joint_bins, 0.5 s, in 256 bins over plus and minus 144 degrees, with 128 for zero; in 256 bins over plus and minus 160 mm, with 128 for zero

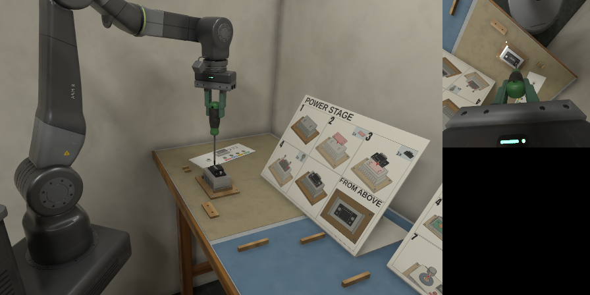R joints 30 21 77 0 81 157, 427 -283 234, 0 0 -100, 12 99 0, 31. Torso joints 363. Camera -439 -569 518, 88 27 -40, 30 -95 1

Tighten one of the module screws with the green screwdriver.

128 128 128 128 128 74 50 128
